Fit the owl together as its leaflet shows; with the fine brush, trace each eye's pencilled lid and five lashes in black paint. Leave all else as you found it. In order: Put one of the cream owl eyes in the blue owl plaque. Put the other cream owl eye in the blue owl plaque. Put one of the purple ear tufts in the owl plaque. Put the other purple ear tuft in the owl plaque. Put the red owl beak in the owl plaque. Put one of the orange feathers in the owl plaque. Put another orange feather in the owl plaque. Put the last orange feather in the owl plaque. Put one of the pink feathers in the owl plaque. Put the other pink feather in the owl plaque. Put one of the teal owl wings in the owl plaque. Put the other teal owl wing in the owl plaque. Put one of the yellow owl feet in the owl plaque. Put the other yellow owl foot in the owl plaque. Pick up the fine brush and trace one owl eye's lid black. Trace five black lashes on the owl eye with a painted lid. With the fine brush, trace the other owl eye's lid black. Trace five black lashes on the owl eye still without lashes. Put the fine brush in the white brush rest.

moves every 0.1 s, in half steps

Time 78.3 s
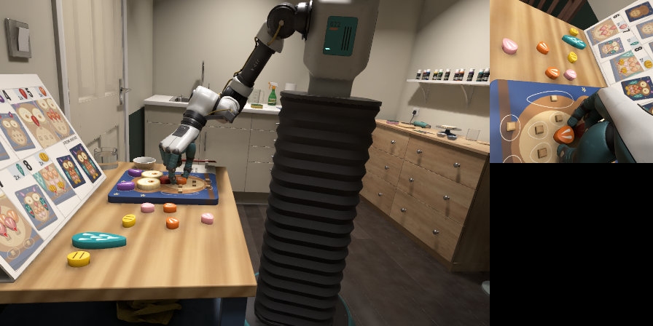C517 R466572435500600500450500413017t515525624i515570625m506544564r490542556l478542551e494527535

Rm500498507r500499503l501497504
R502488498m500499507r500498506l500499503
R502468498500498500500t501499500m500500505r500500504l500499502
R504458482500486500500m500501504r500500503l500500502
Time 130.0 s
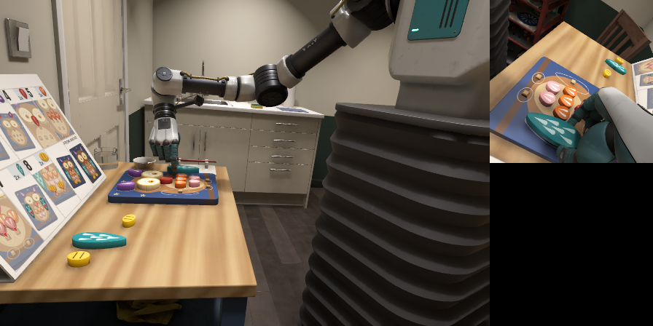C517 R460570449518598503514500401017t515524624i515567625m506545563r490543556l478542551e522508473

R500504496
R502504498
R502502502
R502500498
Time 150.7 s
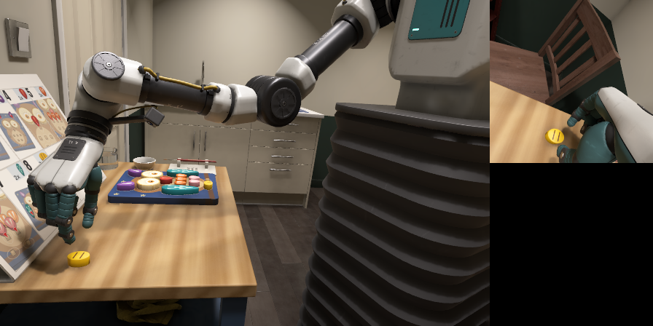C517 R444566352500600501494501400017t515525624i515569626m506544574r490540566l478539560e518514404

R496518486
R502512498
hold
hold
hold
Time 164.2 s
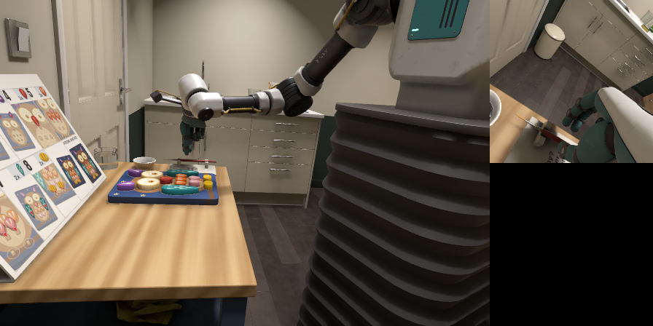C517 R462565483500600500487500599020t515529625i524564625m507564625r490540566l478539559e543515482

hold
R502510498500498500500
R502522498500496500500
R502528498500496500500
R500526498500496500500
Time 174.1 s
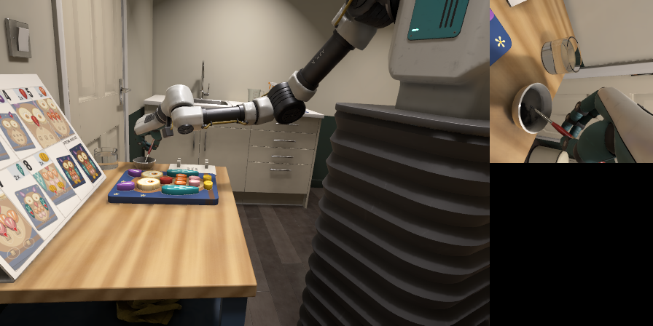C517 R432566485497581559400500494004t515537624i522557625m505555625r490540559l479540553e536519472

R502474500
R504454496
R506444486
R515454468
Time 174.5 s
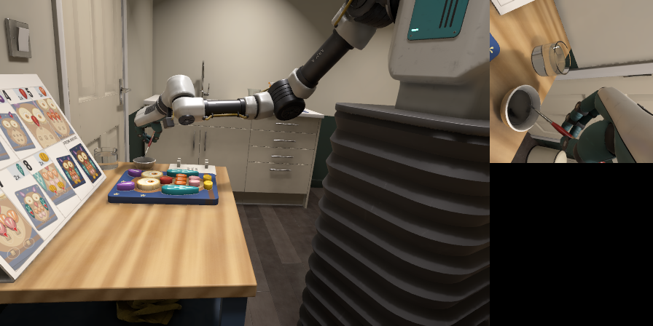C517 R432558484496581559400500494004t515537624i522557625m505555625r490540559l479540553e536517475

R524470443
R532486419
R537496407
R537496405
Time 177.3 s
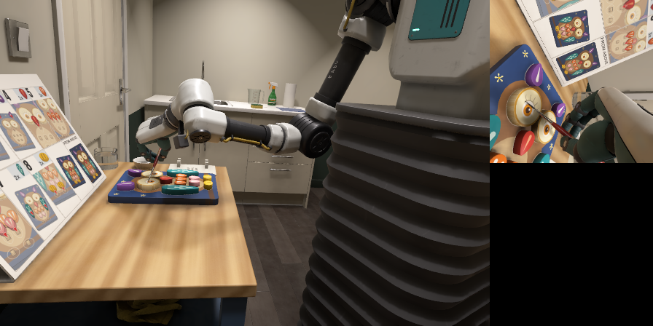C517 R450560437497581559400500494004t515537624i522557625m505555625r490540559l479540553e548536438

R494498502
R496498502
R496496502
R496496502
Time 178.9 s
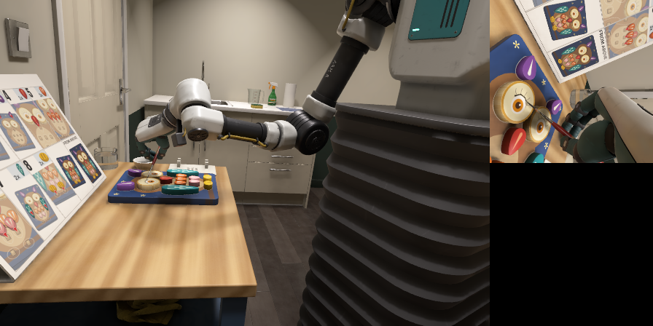C517 R448560441497581559400500494004t515537624i522557625m505555625r490540559l479540553e547535442

R506496504
R506496504
R508498504
R508498502
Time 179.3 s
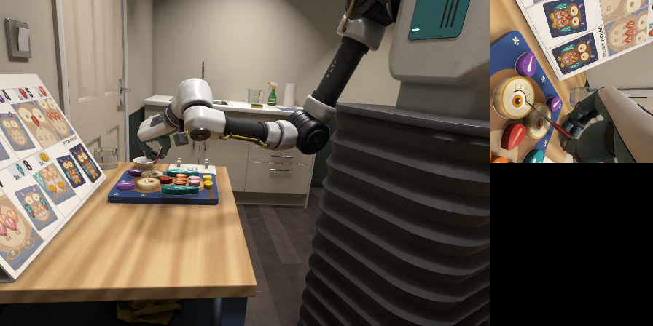C517 R449560443497581559400500494004t515537624i522557625m505555625r490540559l479540553e548535444

R508496500
R504492498
R500490494
R496492492
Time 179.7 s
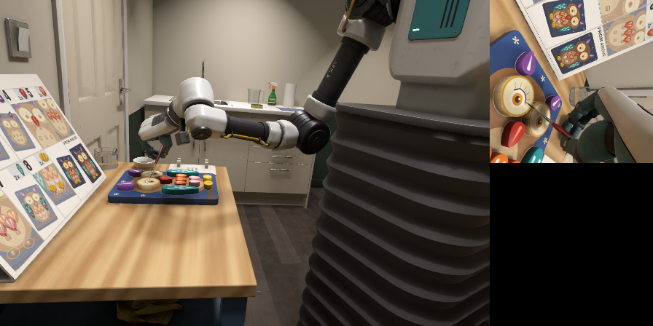C517 R450560442497581559400500494004t515537624i522557625m505555625r490540559l479540553e548535444

R496496492
R498500498
R500502504
R500502506
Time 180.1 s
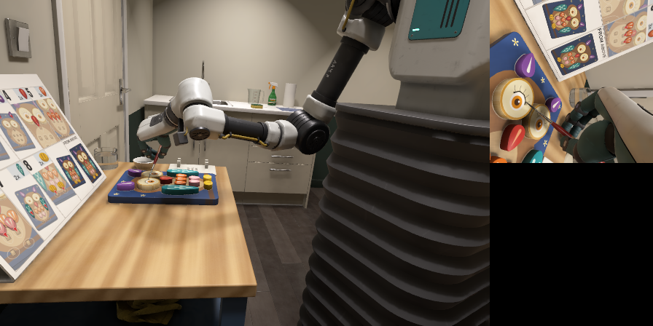C517 R449560442497581559400500494004t515537624i522557625m505555625r490540559l479540553e547535443

R498500504
R498498502
R498496502
R498496502
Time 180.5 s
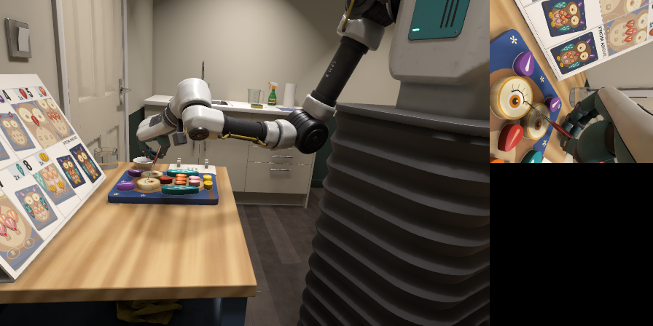C517 R448560443497581559400500494004t515537624i522557625m505555625r490540559l479540553e547535444

R496496502
R496496502
R496496500
R498492496
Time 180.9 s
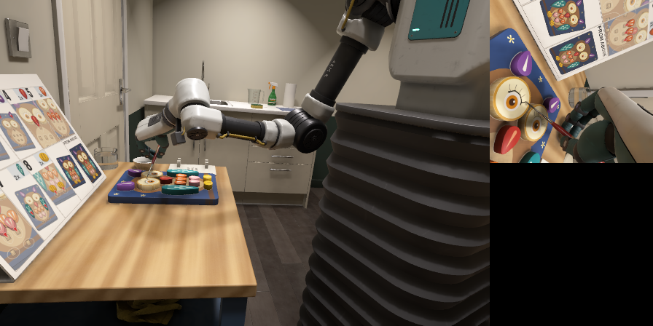C517 R447560444497581559400500494004t515537624i522557625m505555625r490540559l479540553e546534445

R500488492
R502488492
hold
hold
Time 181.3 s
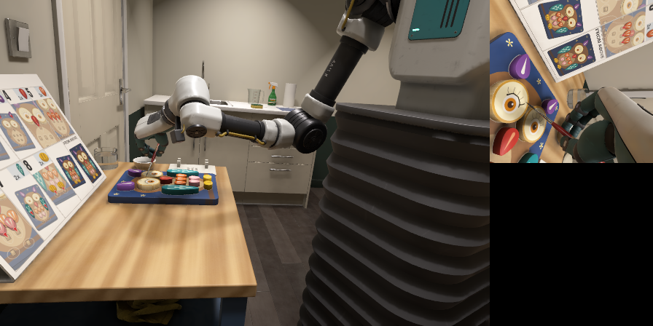C517 R447559443497581559400500494004t515537624i522557625m505555625r490540559l479540553e546534444

hold
R498486512
R491478528
R480480557
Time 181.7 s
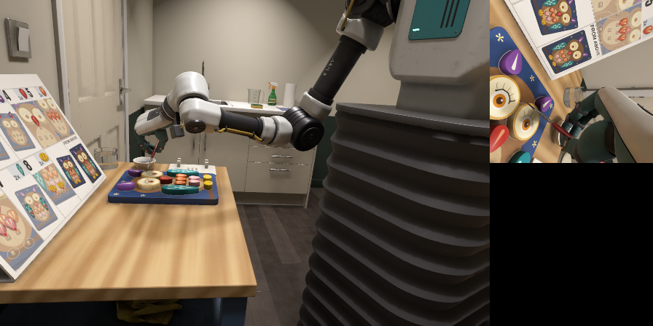C517 R446557445497581559400500494004t515537624i522557625m505555625r490540559l479540553e544533446

R472490579
R467496593
R467496597
R467496595
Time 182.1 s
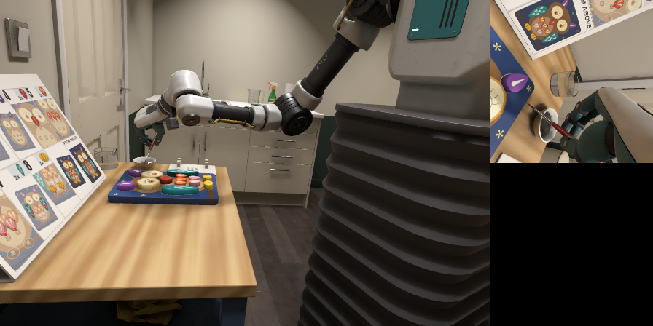C517 R440556463497581559400500495004t515537624i522557625m505555625r490540559l479540553e540526463

R467496593
R470498587
R472504581
R483522552
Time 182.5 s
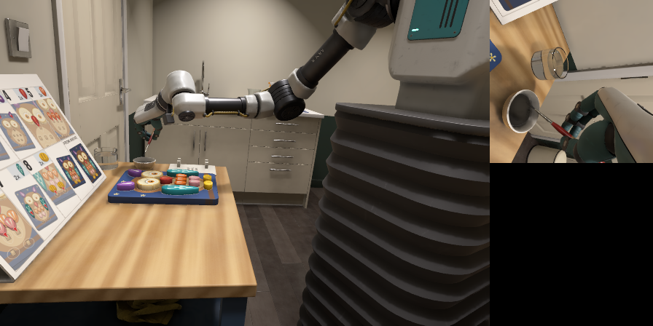C517 R432557483497581559400500495004t515537624i522557625m505555625r490540559l479540553e536517475

R493540520
R500542500
R500532498
R500518500
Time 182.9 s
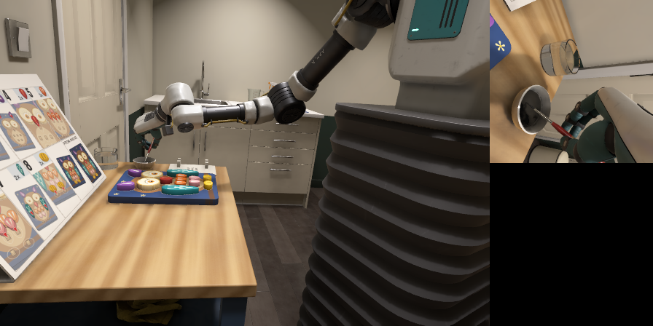C517 R432565484497581559400500495004t515537624i522557625m505555625r490540559l479540553e536519472

R502502504
R502476504
R502456500
R506448484
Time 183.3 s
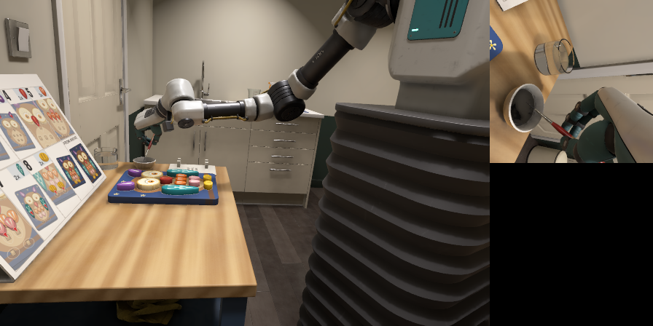C517 R432561485497581559400500494004t515537624i522557625m505555625r490540559l479540553e536518474

R513454466
R522468441
R528486417
R533496403
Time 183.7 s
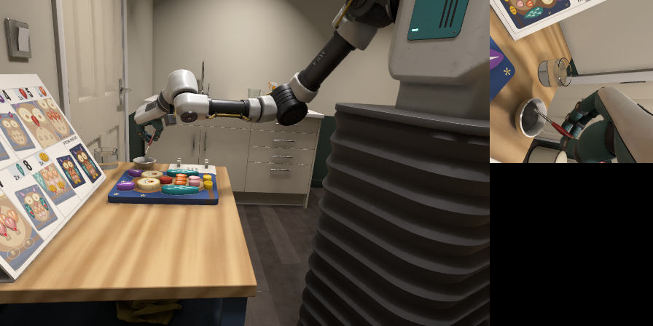C517 R436556472496581559400500494004t515537624i522557625m505555625r490540559l479540553e538520472

R533498403
R533496405
R533498405
R533498405
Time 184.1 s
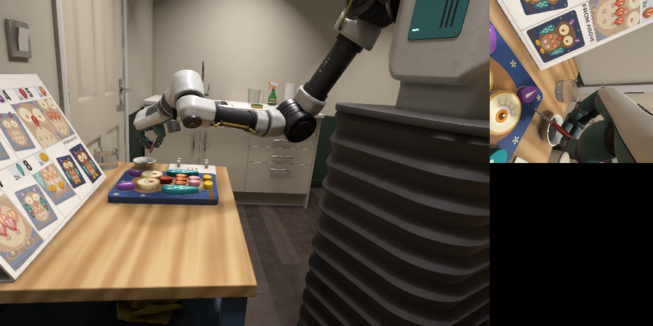C517 R442556455496581559400500494004t515537624i522557625m505555625r490540559l479540553e541530456

R533498405
R530498409
R528500421
R519510449
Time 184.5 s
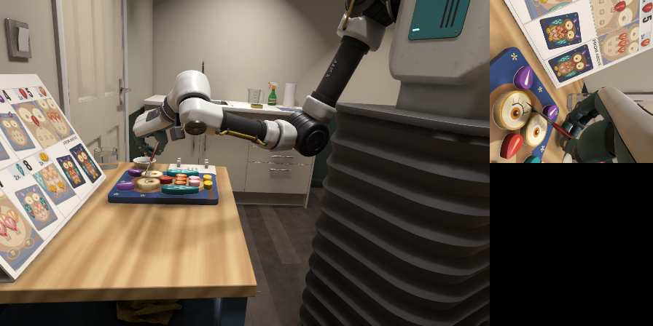C517 R449556436497581559400500494004t515537624i522557625m505555625r490540559l479540553e546535438

R509516476
R502512494
hold
hold
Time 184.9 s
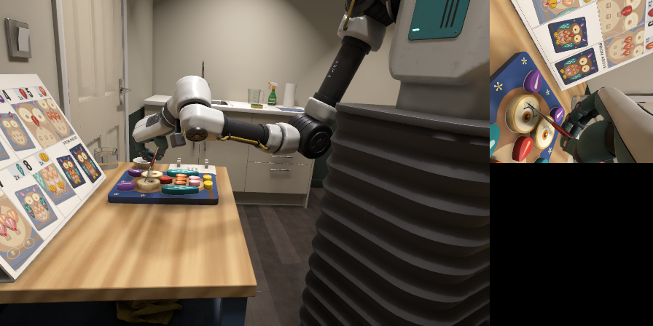C517 R449559434497581559400500494004t515537624i522557625m505555625r490540559l479540553e547536435

hold
R500500498
R498502500
R498504504
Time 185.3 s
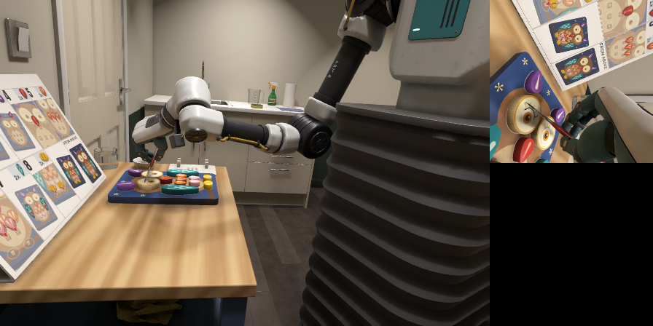C517 R449559434497581559400500494004t515537624i522557625m505555625r490540559l479540553e547536435

R500504506
R504502504
R506498502
R506496502
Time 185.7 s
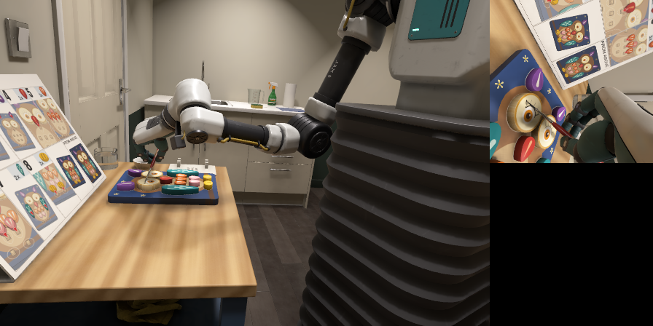C517 R449560435497581559400500494004t515537624i522557625m505555625r490540559l479540553e547536436

R506496504
R504498504
R504498504
R504498504
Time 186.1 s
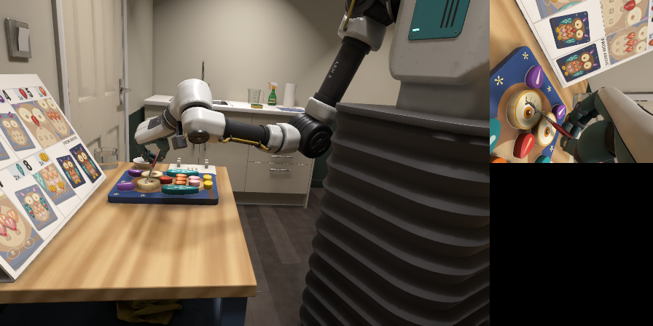C517 R450560436497581559400500494004t515537624i522557625m505555625r490540559l479540553e548536437

R504496504
R502492498
R498490494
R488490494
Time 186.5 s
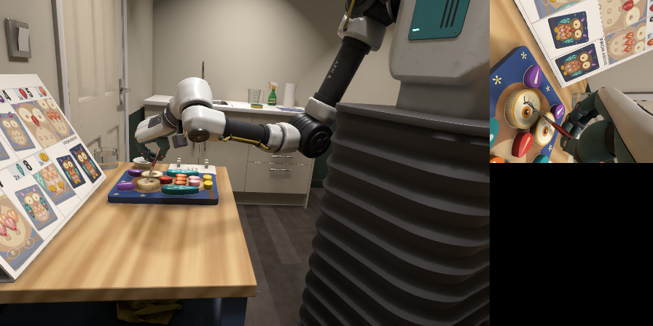C517 R450560436497581559400500494004t515537624i522557625m505555625r490540559l479540553e548536437

R480496497
R484500500
R494504502
R504502504
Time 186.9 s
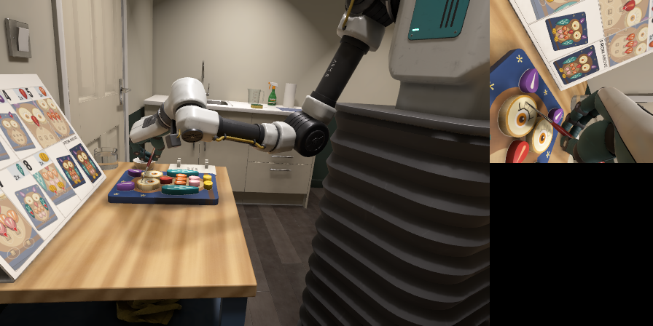C517 R447560436497581559400500495004t515537624i522557625m505555625r490540559l479540553e545535437

R510500504
R510496502
R508496502
R508496502
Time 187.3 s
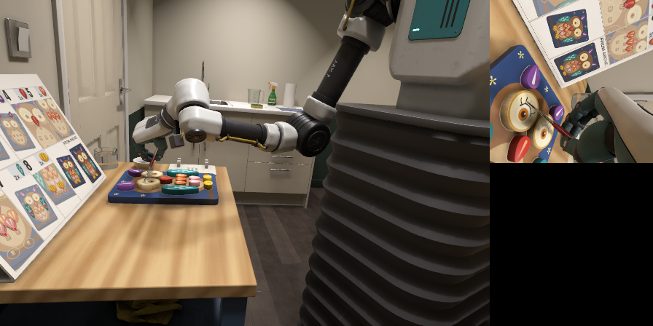C517 R448560437497581559400500494004t515537624i522557625m505555625r490540559l479540553e546535438

R508496502
R504494498
R502490496
R498492500
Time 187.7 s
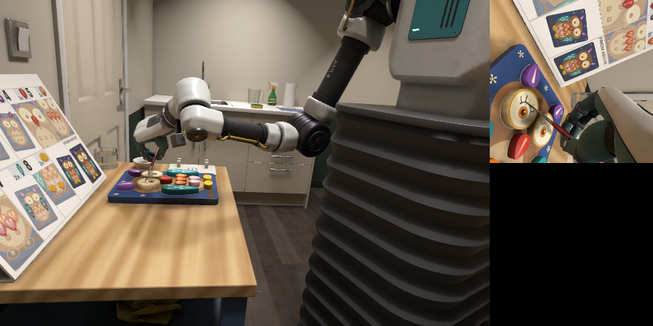C517 R449559437497581559400500494004t515537624i522557625m505555625r490540559l479540553e547535438

R498494508
R498500510
R500504508
R498504502
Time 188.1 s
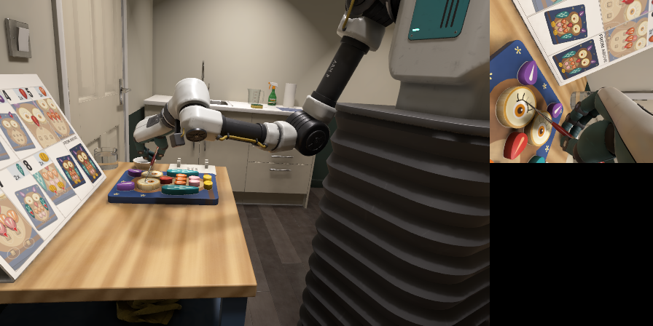C517 R448560439497581559400500494004t515537624i522557625m505555625r490540559l479540553e546535440

R496498500
R494496496
R494496496
R494498496
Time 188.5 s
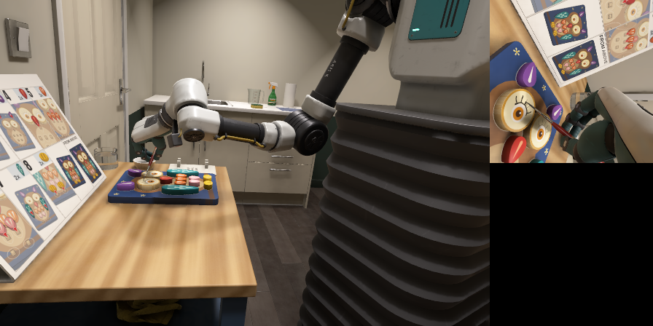C517 R447560439497581559400500494004t515537624i522557625m505555625r490540559l479540553e545535440

R494496498
R498494496
R502490496
R512492502
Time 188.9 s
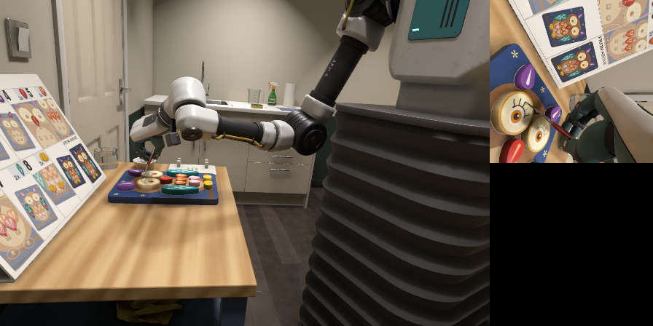C517 R446560439497581559400500494004t515537624i522557625m505555625r490540559l479540553e545535439

R518494510
R516500512
R508502508
R500502504
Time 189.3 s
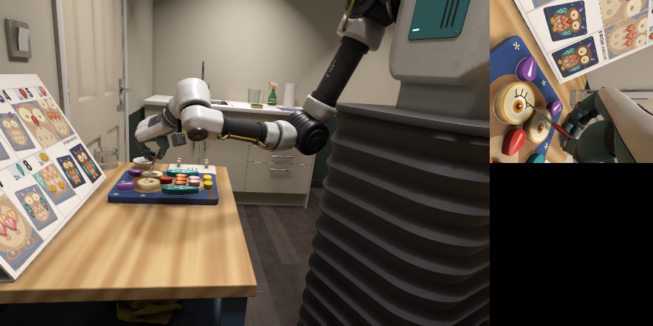C517 R448560441497581559400500494004t515537624i522557625m505555625r490540559l479540553e547535442

R494498502
R492496502
R494496500
R496498500
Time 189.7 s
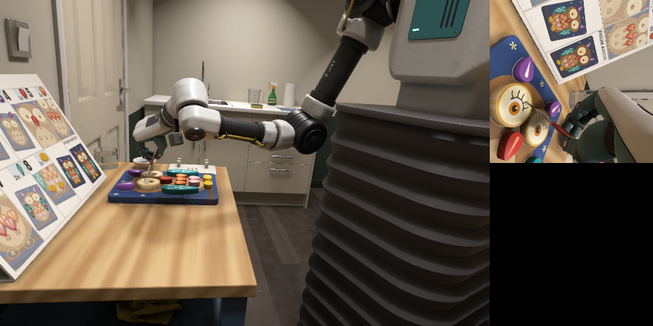C517 R447560441497581559400500494004t515537624i522557625m505555625r490540559l479540553e546534442

R496496500
R496492496
R500488492
R502490492
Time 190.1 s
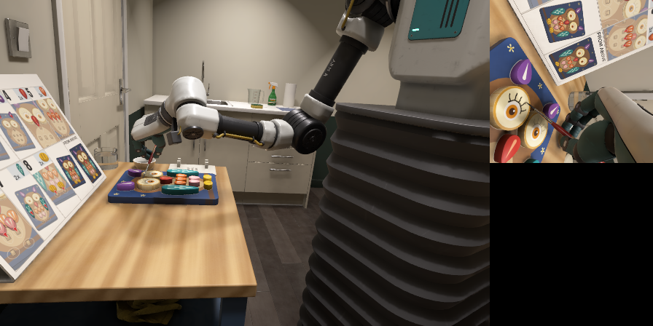C517 R446559441497581559400500494004t515537624i522557625m505555625r490540559l479540553e545534441

hold
hold
R502496498
hold
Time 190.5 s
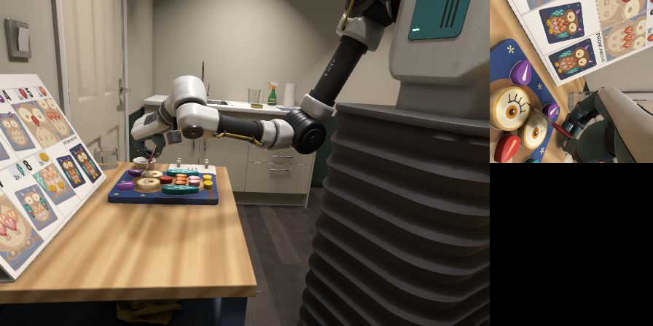C517 R446559441497581559400500494004t515537624i522557625m505555625r490540559l479540553e545534441

R502484498
R502466498
R492454506
R477456519
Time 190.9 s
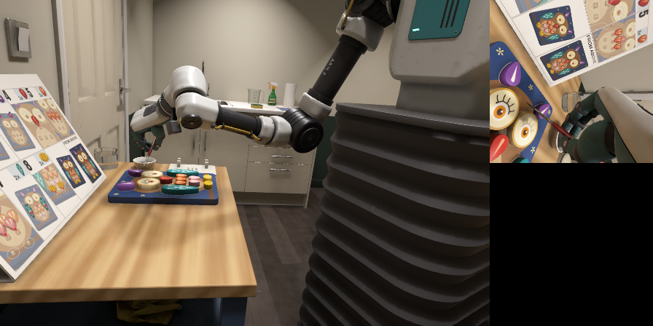C517 R446554441496581559400500494004t515537624i522557625m505555625r490540559l479540553e543534442

R459468539
R443484554
R432494562
R430496566
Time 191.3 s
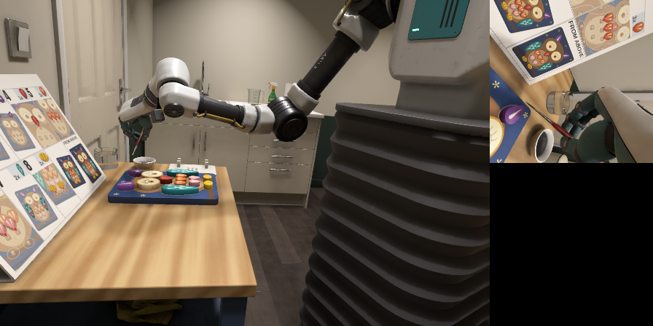C517 R435551451497581559400500494004t515537624i522557625m505555625r490540559l479540553e534528448

R430496566
R432496564
R432494562
R432494564
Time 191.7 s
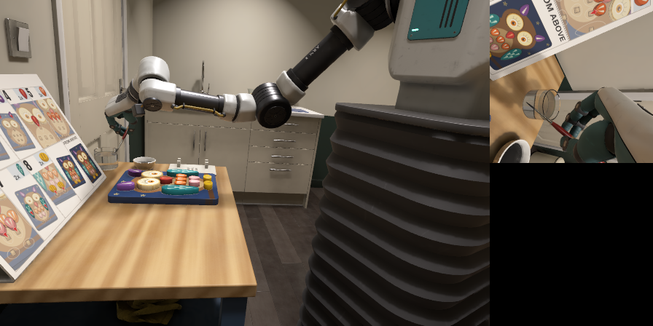C517 R418550466497581559400501495004t515537624i522557625m505555625r490540559l479540553e523520452

R432496564
R432498562
R449510547
R473528525
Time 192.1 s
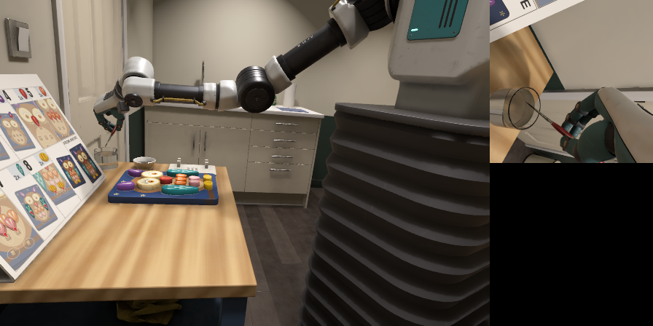C517 R405552478497581559400501495004t515537624i522557625m505555625r490540559l479540553e511511449

R494538508
R500534498
R504524500
R504510502
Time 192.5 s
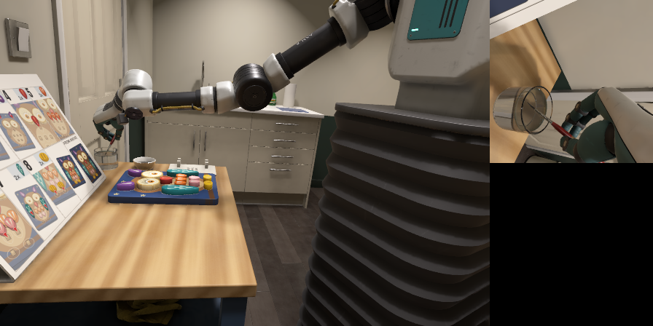C517 R405559478497581559400500495004t515537624i522557625m505555625r490540559l479540553e509509446

R504486506
R502460504
R516448504
R542456505
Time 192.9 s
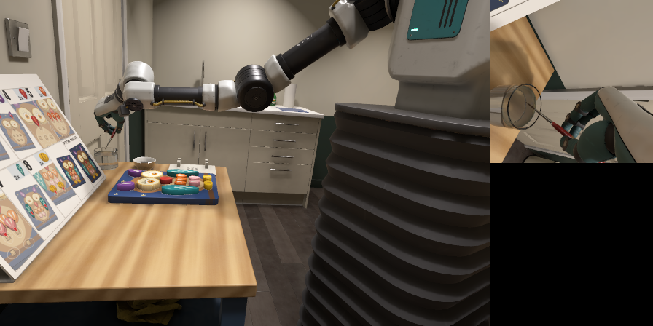C517 R406553479497581559400500494004t515537624i522557625m505555625r490540559l479540553e511510449

R572472512
R592484516
R600494519
R602500517
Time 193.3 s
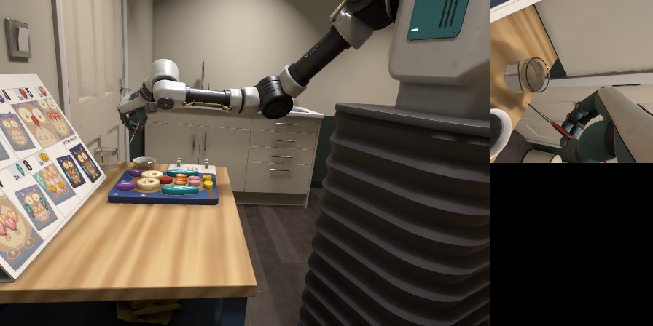C517 R424550483496581559400499494004t515537624i522557625m505555625r490540559l479540553e526516467

R578514512
R544532505
R516548500
R504556498500500498500
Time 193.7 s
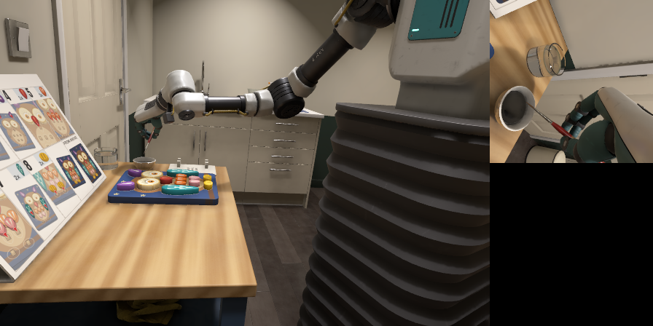C517 R432556484496581559400500494004t515537624i522557625m505555625r490540559l479540553e536516476

R500550498
R500542498
R500526500
R502510506
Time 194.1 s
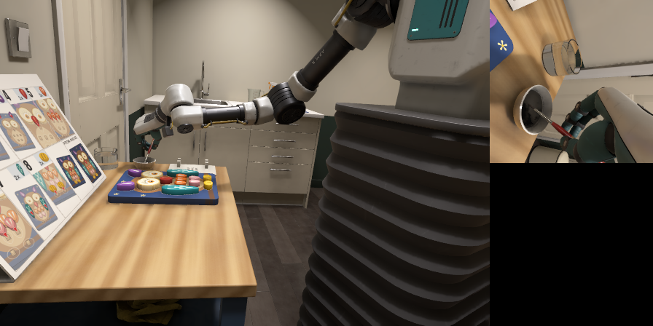C517 R432566484497581559400500494004t515537624i522557625m505555625r490540559l479540553e536520471

R502486506
R502462504
R506446488
R517450468
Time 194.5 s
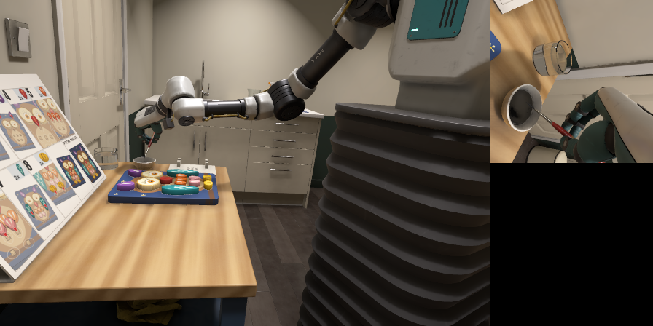C517 R432560485497581559400500494004t515537624i522557625m505555625r490540559l479540553e536517475

R530464443
R540482421
R547492403
R551498399500500500500
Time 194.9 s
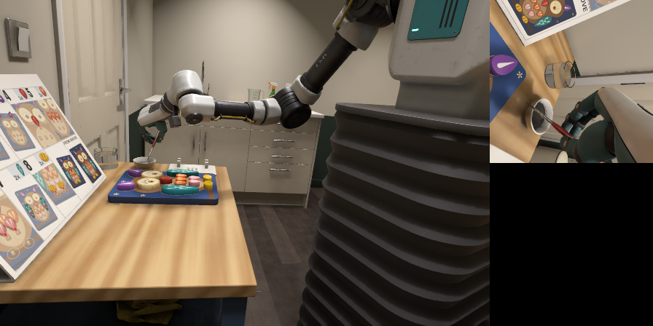C517 R441556468496581559400500494004t515537624i522557625m505555625r490540559l479540553e540522471

R549498401
R547498405
R538502425
R523512455
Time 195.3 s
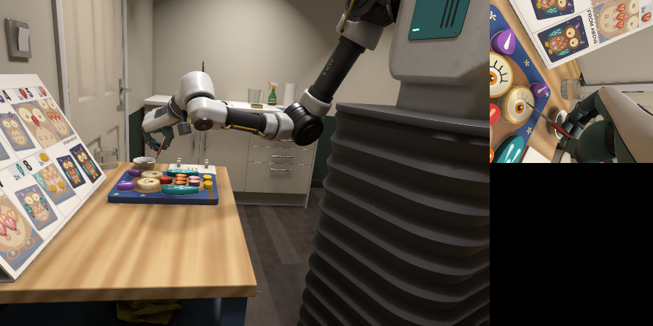C517 R449556452496581559400500494004t515537624i522557625m505555625r490540559l479540553e546532456

R508516482
R502510496
hold
hold
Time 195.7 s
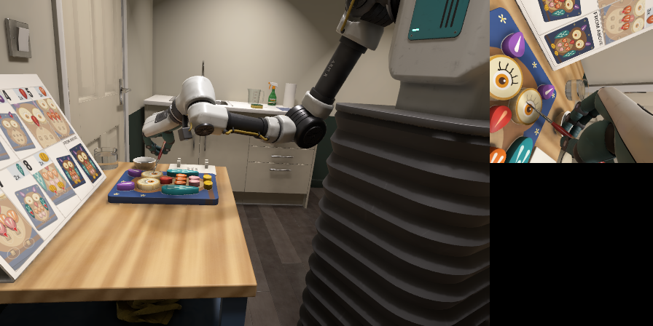C517 R450559450496581559400500494004t515537624i522557625m505555625r490540559l479540553e548533453

hold
R498498500
R496502502
R496504504
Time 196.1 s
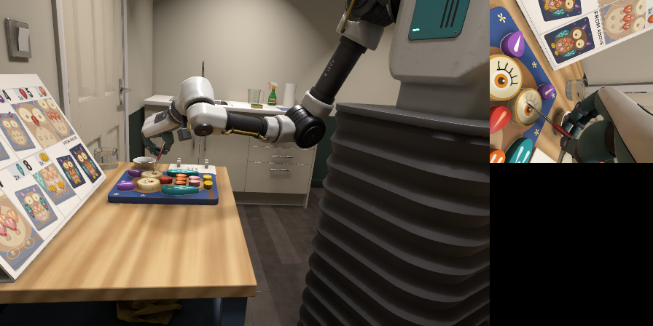C517 R449559451497581559400500494004t515537624i522557625m505555625r490540559l479540553e547533453

R498506504
R498502504
R496500502
R496496502
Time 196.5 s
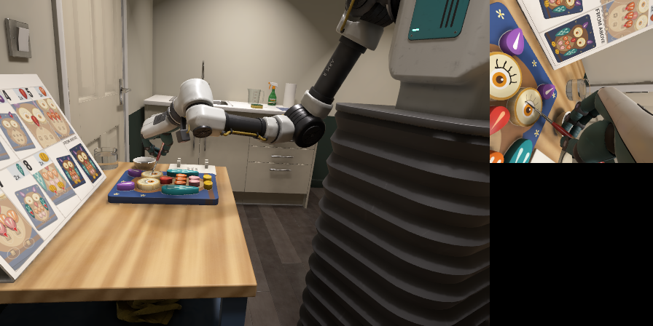C517 R448560452496581559400500494004t515537624i522557625m505555625r490540559l479540553e547532454

R496496500
R496496502
R494498502
R496498504
